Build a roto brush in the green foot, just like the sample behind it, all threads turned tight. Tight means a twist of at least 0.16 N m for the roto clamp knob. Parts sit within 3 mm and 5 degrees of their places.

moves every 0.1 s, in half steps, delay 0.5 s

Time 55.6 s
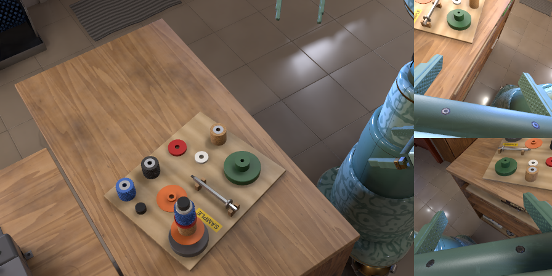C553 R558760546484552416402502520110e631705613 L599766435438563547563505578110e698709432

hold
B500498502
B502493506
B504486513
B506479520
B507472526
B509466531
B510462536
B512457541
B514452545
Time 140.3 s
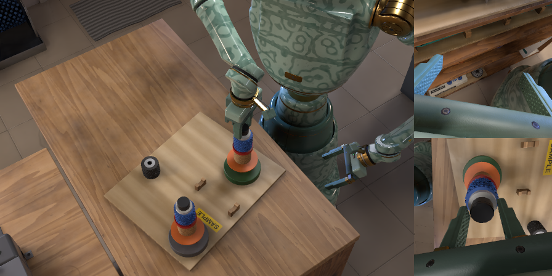C553 R515782463500600501446501416041e488700524 L584866482422563502507505600110e679792513

R502498501502390501500
R501500503502386501500e478534494
R500500500503388499500
R500498500503388499500
R500500500500388500500
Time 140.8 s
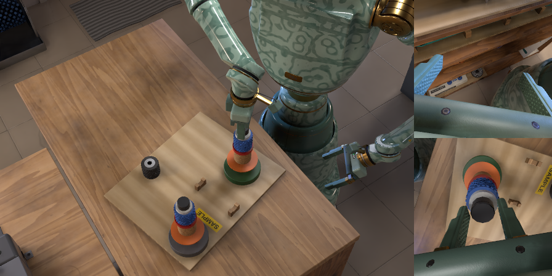C553 R515782463500600500495500400041e482706524 L584866482422563502507505600110e679792513

R501500503500388500500
R501500503502388501500
R502500501502388501500
R500500500502390501500
R500498500500388500500
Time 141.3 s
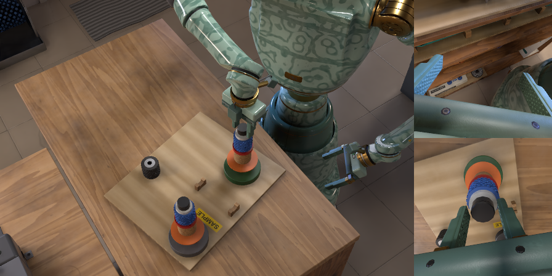C553 R515781463500600500585500447041e476716523 L584866482422563502507505600110e679792513

R502498501500390500500
R501500503502388501500
R502500501502388501500
R502500501502386501500
R502500501500388500500
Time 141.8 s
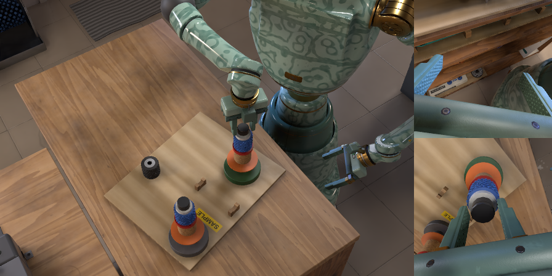C553 R515781463500600500588500547041e473726522 L584866482422563502507505600110e679792513

R500498500500390500500
R499498502500388500500
R501500503502388501500
R502500501502388501500
R502500501500388500500e514544493
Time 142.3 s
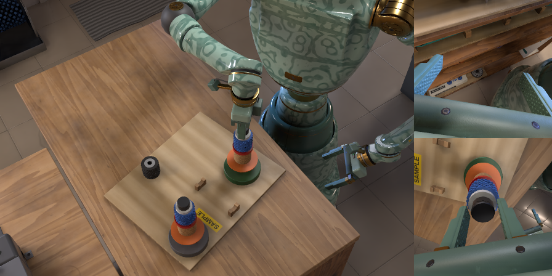C553 R515781463500600500502500600041e473736520 L584866482422563502507505600110e679792513

R500500500500388500500e511534496
R500500500500388500500e505512498
R499498502502388501500e500500500
R499498502502388501500e500500500
R500498500500386500500e500502500
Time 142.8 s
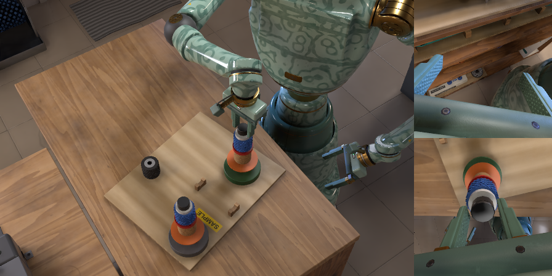C553 R515781463500600500414500552041e475746519 L584866482422563502507505600110e679792513

R502498501500388500500e500502500
R501500503500390500500
R502500501503388499500
R500500500503408499500
R500498500500454500500
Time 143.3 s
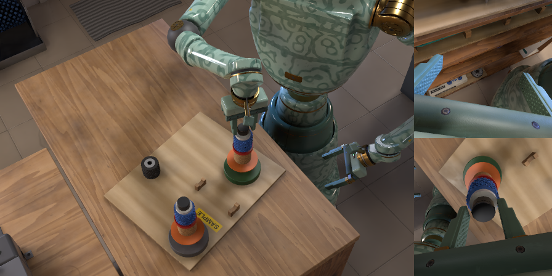C553 R515781463500600500413500451041e476748519 L584866482422563502507505600110e679792513

hold
hold
R500500500500500500500
hold
hold
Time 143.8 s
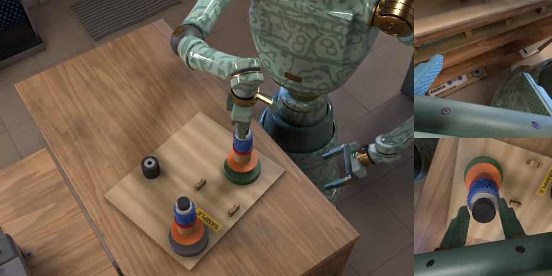C553 R515781463500600500487500401041e478752518 L584866482422563502507505600110e679792513

R501500503500500500460
hold
hold
hold
hold
hold
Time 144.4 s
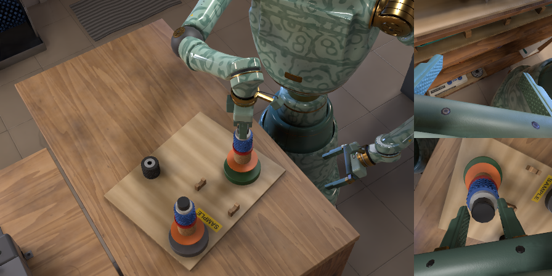C553 R515781463500600500489500401040e478753518 L584866482422563502507505600110e679792513

R500498500500522500500
R500498500500566500500
R499498502500600500500
R499498502497610501500
R499498502497612501500e489470504
R499498502500610500500
R499498502499612502500
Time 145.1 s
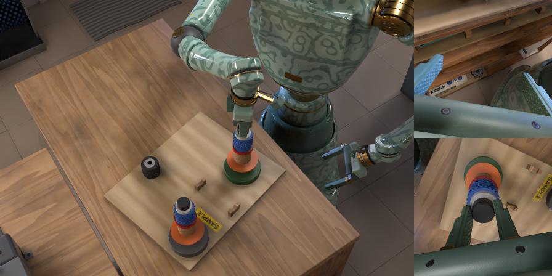C553 R515781463500600500476500403031e477750519 L584866482422563502507505600110e679792513

R499498502499612502500
R499498502499612502500
R499498502499612502500
R499498502499612502500
R499498502499612502500
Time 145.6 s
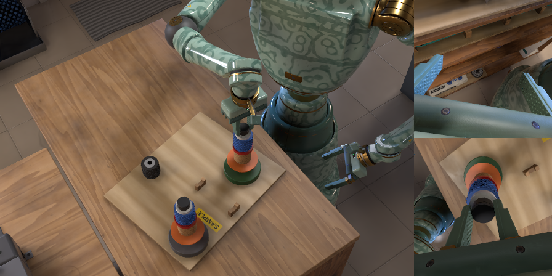C553 R515781463501600500404501471031e474741520 L584866482422563502507505600110e679792513

R499498502499610502500
R499498502500612500500
R500498500500612500500
R500498500499612502500
R500498500497612501500
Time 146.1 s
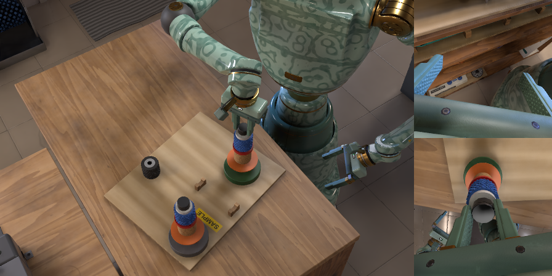C553 R515781463500600500428500569031e473731521 L584866482422563502507505600110e679792513

R500498500498612499500
R500498500498610499500
R500498500497612501500
R500498500497612501500e521458503
R500498500497612501500
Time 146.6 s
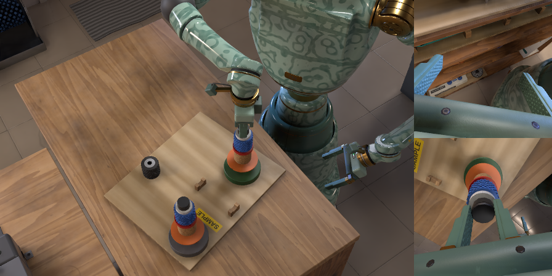C553 R515781463500600500524500597031e475720522 L584866482422563502507505600110e679792513

R498498499497612501500e515470505
R498498499497610501500e508486502
R498498499497612501500e502496501
R498498499499614502500e502498501
R498498499499612502500e504496500
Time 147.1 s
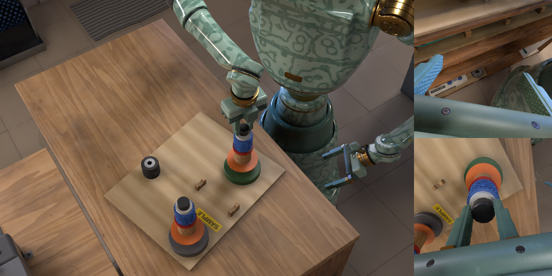C553 R515781463501600501596499527031e479710523 L584866482422563502507505600110e679792513

R497498501497612501500e503496499
R497498501497612501500
R499498502498612499500
R500498500498612499500
R500498500497614501500
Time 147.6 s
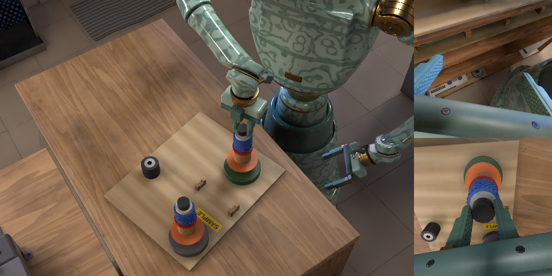C553 R515781463500600500571500430031e480708523 L584866482422563502507505600110e679792513

R500496500497590501500
R498496499500548500500
hold
hold
hold
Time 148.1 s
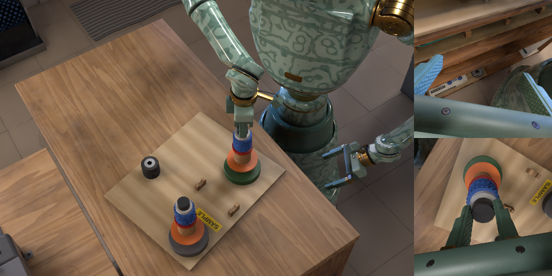C553 R515781463500600500475500403031e486702524 L584866482422563502507505600110e679792513

R499496502497500501511
hold
hold
hold
R502502501502478501500
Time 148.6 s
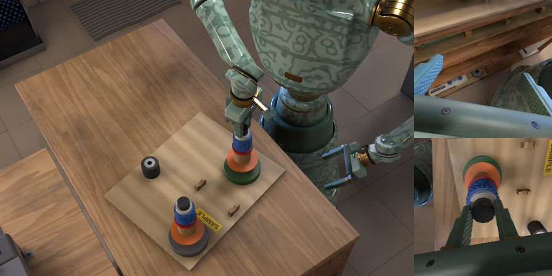C553 R515781463500600501446501416031e488700524 L584866482422563502507505600110e679792513

R502500501502434501500
R500500500500402500500
R499500502500390500500
R499500502502388501500e475532497
R502500501502388501500
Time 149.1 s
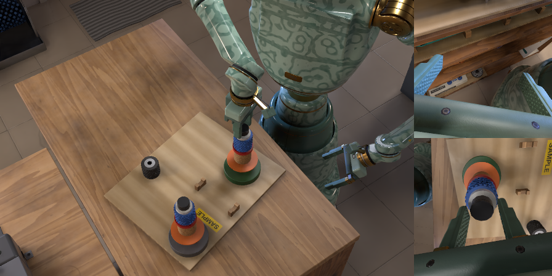C553 R515781463500600500448500415042e487700524 L584866482422563502507505600110e679792513

R502500501502386501500
R500500500502388501500
R500500500503388499500
R499500502502388501500
R501500503502388501500
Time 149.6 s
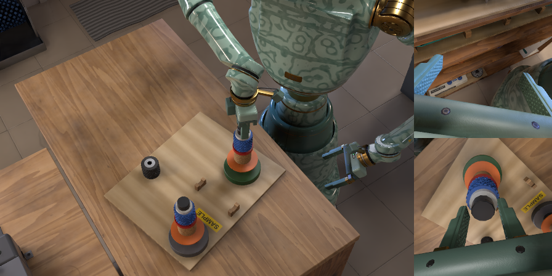C553 R515781463500600500537500407042e480709524 L584866482422563502507505600110e679792513

R502500501502388501500
R500500500500388500500
R500500500500386500500
R502500501502390501500
R502500501502390501500
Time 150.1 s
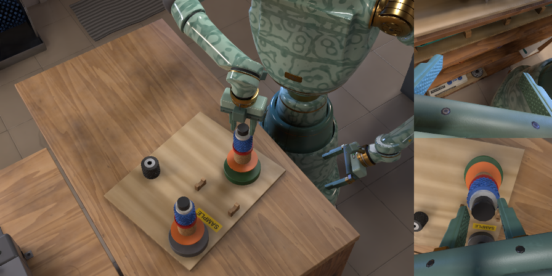C553 R515781463500600500599500487042e475720522 L584866482422563502507505600110e679792513

R502500501502388501500
R501500503502388501500
R501500503500388500500
R502500501500390500500
R500500500502388501500
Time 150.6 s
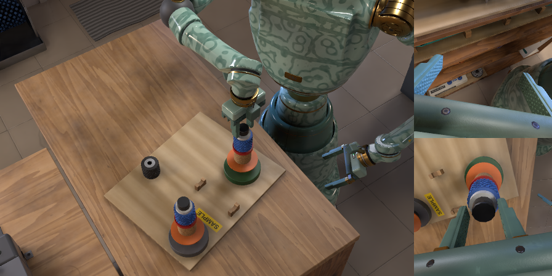C553 R515781463500600500561500579042e473731521 L584866482422563502507505600110e679792513

R500500500502388501500
R500500500500390500500
R502500501500388500500e510542498
R501498503502388501500
R502500501502388501500e504512500
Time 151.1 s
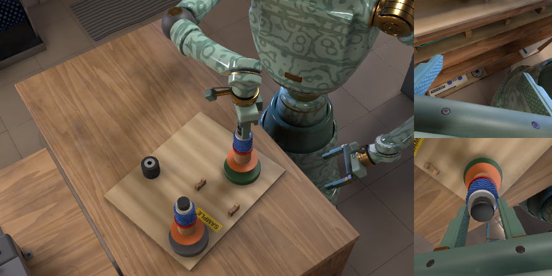C553 R515781463500600500461500592042e474740520 L584866482422563502507505600110e679792513

R500500500500388500500e500500500
R499498502500388500500e500500500
R499500502502388501500e499502502
R500500500500388500500e501502498
R500498500501386498500
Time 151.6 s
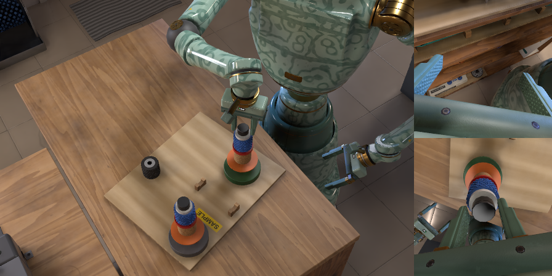C553 R515781463500600500401500511042e476748519 L584866482422563502507505600110e679792513

R501498503503390499500
R502500501502410501500
R502500501500454500500
hold
hold
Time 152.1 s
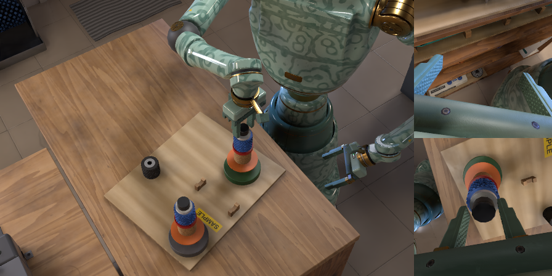C553 R515781463500600500441500419042e476750519 L584866482422563502507505600110e679792513

hold
R500498500500500500460
hold
hold
hold
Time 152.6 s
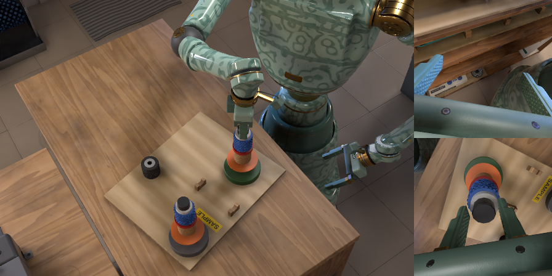C553 R515781463500600500489500401042e478753519 L584866482422563502507505600110e679792513

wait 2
R500500500500522500500
R500500500499566502500
R499500502497598501500
R499500502497608501500e487472505
R499500502499612502500
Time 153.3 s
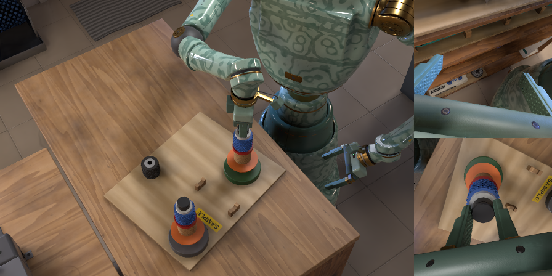C553 R515781463500600500489500401030e478753519 L584866482422563502507505600110e679792513

R497500501499614502500
R497500501499612502500
R499500502499614502500
R499500502499612502500
R499500502499610502500
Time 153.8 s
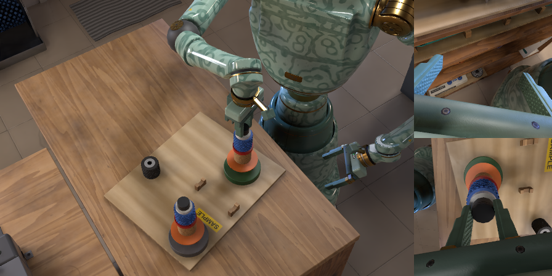C553 R515781463500600500425500434030e475745519 L584866482422563502507505600110e679792513

R499500502499612502500
R499500502499610502500
R499500502499612502500
R500500500499612502500
R500500500500612500500
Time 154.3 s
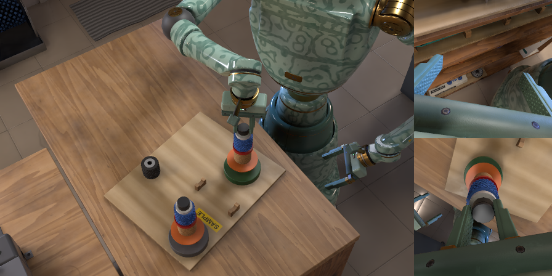C553 R515781463501600500406501533030e473735521 L584866482422563502507505600110e679792513

R500500500500612500500
R500500500500610500500
R500498500500612500500
R500498500500612500500
R500498500497610501500
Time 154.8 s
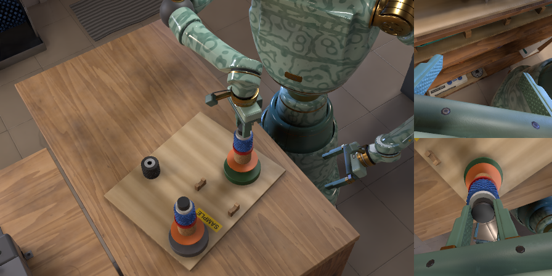C553 R515781463500600500482500598030e473725522 L584866482422563502507505600110e679792513

R500498500497612501500
R498498499497612501500
R498498499497610501500
R498498499497612501500e513480502
R498498499497612501500e506490501
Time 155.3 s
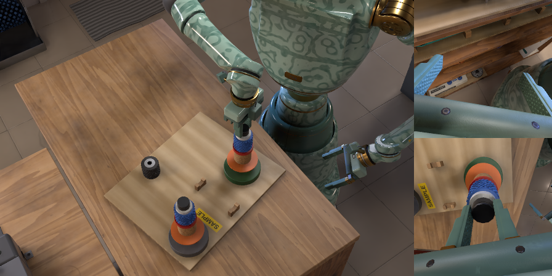C553 R515781463500600501576499565030e477715523 L584866482422563502507505600110e679792513

R498498499497612501500e502496501
R498498499497612501500e502496501
R500498500497610501500e497502501
R500498500497612501500
R497498501498612499500
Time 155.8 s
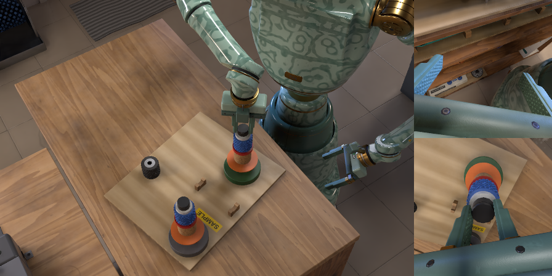C553 R515782463500600500594500466030e480709523 L584866482422563502507505600110e679792513

R498498499497614501500
R500498500497612501500
R498498499497590501500
R498498499497544501500
hold
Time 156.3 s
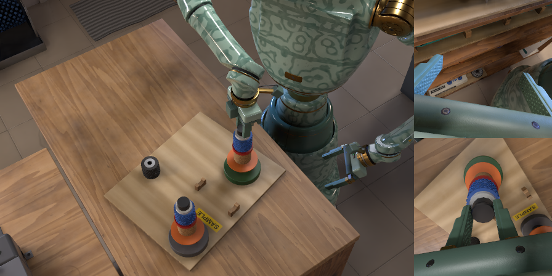C553 R515782463500600501516501401030e482706524 L584866482422563502507505600110e679792513

hold
R498498499497500501511
hold
hold
R501498503499500502500
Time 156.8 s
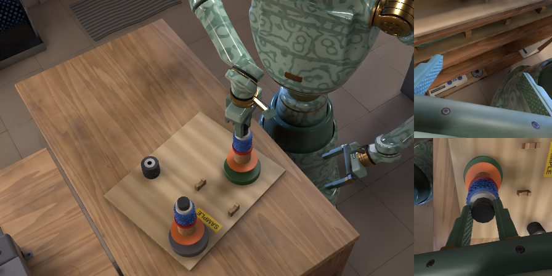C553 R515782463501600501446501416030e487701524 L584866482422563502507505600110e679792513

R501498503499494502500
R502500501500456500500e492508498
R500502500502412501500
R500502500502388501500
R499500502502384501500
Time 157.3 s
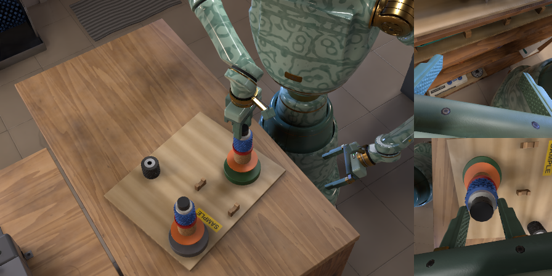C553 R515781463501600500446500416041e487700524 L584866482422563502507505600110e679792513

R499500502502384501500
R502500501502384501500
R500500500500384500500
R500500500501384498500
R499500502502384501500
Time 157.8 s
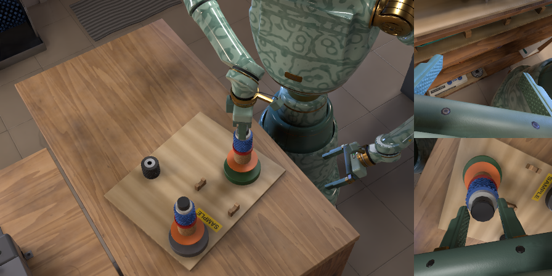C553 R515782463500600500510500400041e481707524 L584866482422563502507505600110e679792513

R502500501502384501500
R502500501502384501500
R500500500502384501500
R499500502502386501500
R501500503502384501500
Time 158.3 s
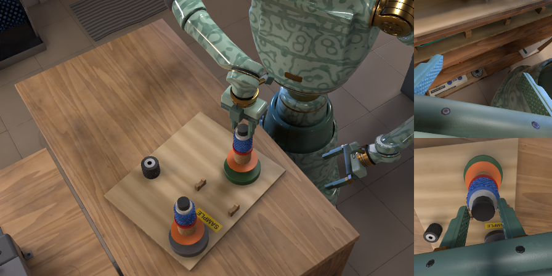C553 R515781463500600500593500463041e475718523 L584866482422563502507505600110e679792513

R502500501500382500500
R502500501500384500500
R502500501502384501500
R502500501502384501500
R502500501502384501500
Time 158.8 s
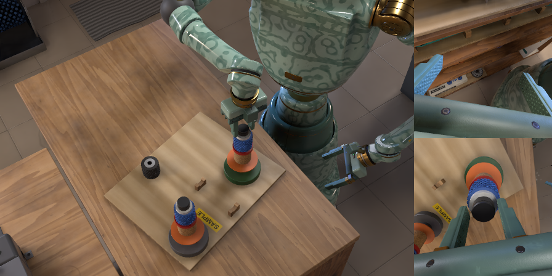C553 R515781463500600500576500565041e473729521 L584866482422563502507505600110e679792513

R499500502500384500500
R499500502500382500500
R502500501502382501500
R502500501502384501500
R502500501500384500500
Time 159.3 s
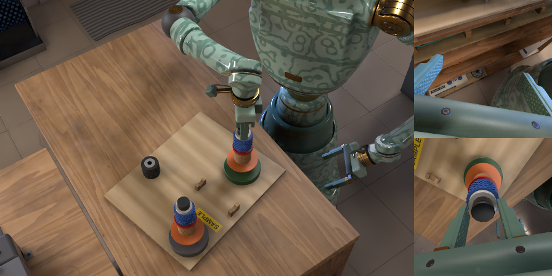C553 R515781463500600500476500597041e473739520 L584866482422563502507505600110e679792513

R500500500500382500500e505516498
R499500502502384501500e500500500
R499498502502382501500e498494499
R500498500500388500500e497496501
R500498500500428500500
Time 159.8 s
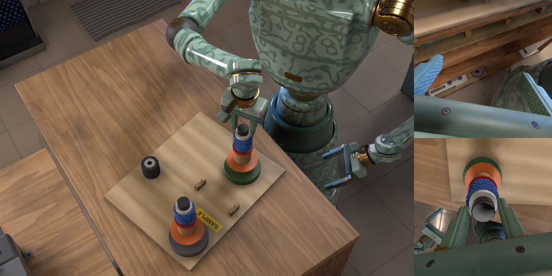C553 R515782463500600500403500523041e476749519 L584866482422563502507505600110e679792513

R499500502500472500500
hold
hold
R502498501500502500460
hold
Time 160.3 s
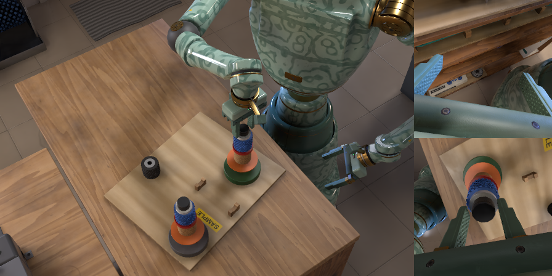C553 R515781463500600500431500428041e476748519 L584866482422563502507505600110e679792513

hold
hold
hold
hold
R500498500500504500500
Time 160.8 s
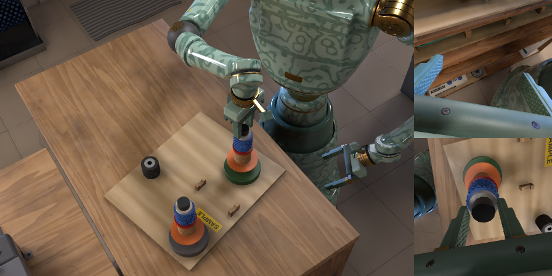C553 R515782463500600500435500424031e476748519 L584866482422563502507505600110e679792513

R500498500500542500500
R500500500498584499500
R499500502498606499500
R499500502498610499500
R500500500500610500500
R500500500500608500500
R500500500497610501500
R499500502497610501500
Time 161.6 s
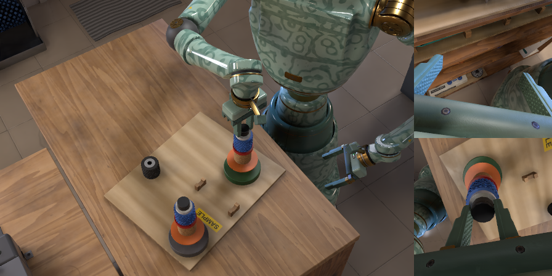C553 R515782463500600500410500457031e474743520 L584866482422563502507505600110e679792513

R499502502498610499500
R500502500500612500500
R500502500500610500500
R500502500499610502500
R500502500497610501500
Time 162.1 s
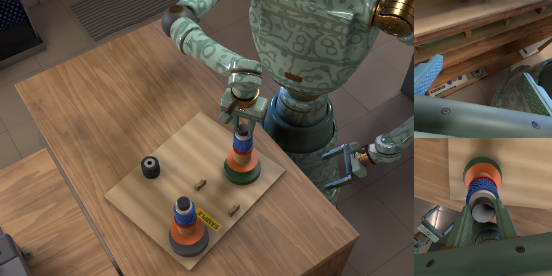C553 R515782463500600500417500556031e473733521 L584866482422563502507505600110e679792513

R500502500498612499500
R498502499498610499500
R498502499497608501500
R500502500499610502500
R500502500499612502500e520458505
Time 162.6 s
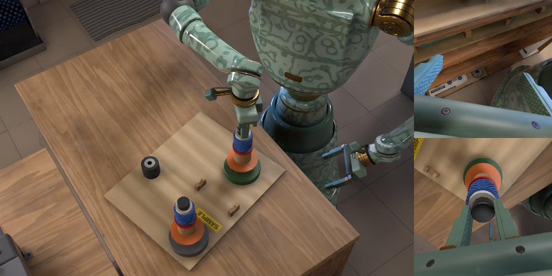C553 R515782463500600500506500600031e474723522 L584866482422563502507505600110e679792513

R498504499499610502500
R497504501497610501500
R497504501497610501500e510482502
R498504499499606502500e504496502
R498504499500588500500e500502500
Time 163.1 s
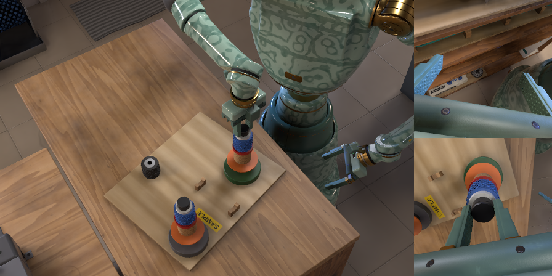C553 R515782463501600500589499545031e478713523 L584866482422563502507505600110e679792513

R500504500500570500500e501502498
R499504502499556502500e500500500
R499504502499548502500e496506500
R500504500500542500500
R498504499500538500500
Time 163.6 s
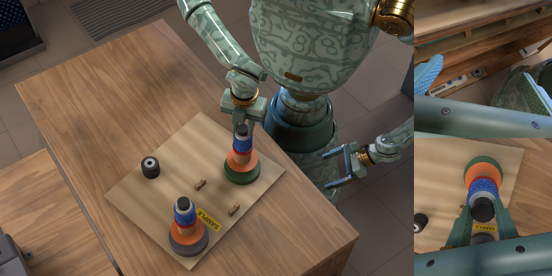C553 R515782463500600500586500448031e480709523 L584866482422563502507505600110e679792513

R500504500500534500500e501502498
R500504500500530500500e494510499
R499504502498520499500
R497504501500510500500
R498504499500506500500
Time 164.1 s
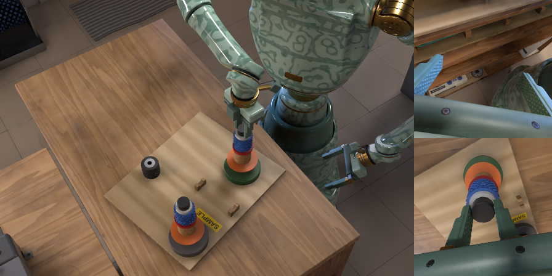C553 R515782463500600500552500414031e481708523 L584866482422563502507505600110e679792513

R500504500500506500500
R497504501500506500500
R497504501500506500500
hold
hold
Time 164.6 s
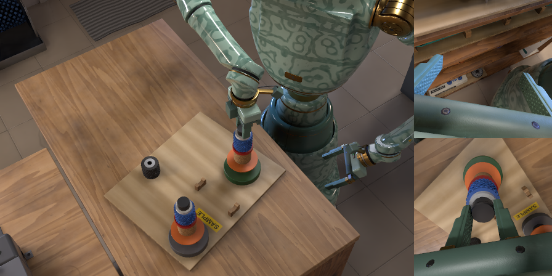C553 R515782463500600500534500406031e480709523 L585866482422563502507505600110e679792513

hold
hold
hold
hold
hold
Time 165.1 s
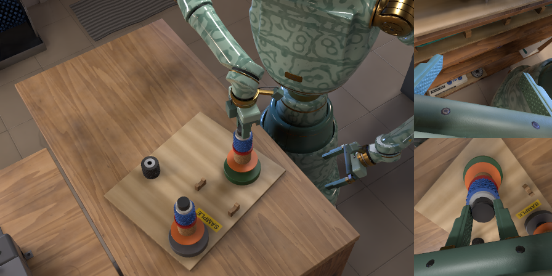C553 R515782463500600500530500405031e481708523 L585866482422563502507505600110e679792513

hold
hold
R500504500500486500500
R500504500500470500500
R497502501500464500500
R499502502500466500500
R500502500500478500500
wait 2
R502502501499496502500
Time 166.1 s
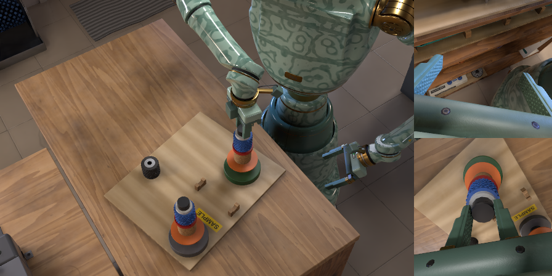C553 R515782463500600500545500411031e479710523 L584866482422563502507505600110e679792513

hold
hold
R500500500500500500500
hold
hold
